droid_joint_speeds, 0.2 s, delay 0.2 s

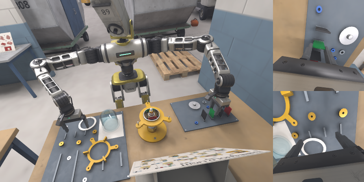R joints 107 75 -124 112 -95 67 -143, 395 -358 51, 9 1 -100, 1 -100 -1, 110. L joints 102 64 -120 79 -81 73 -78, 466 446 62, 0 0 -100, -100 0 0, 39. Torso joints 369. Base. Camera 928 -24 676, -78 6 -63, 16 98 -10

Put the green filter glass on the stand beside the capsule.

[0.00, 0.00, 0.00, 0.00, 0.00, 0.00, 0.00, 0.00, 0.08, 0.03, 0.03, 0.03, -0.01, 0.11, 0.01, 0.74, 0.000, 0.000, 0.000, 0.00]
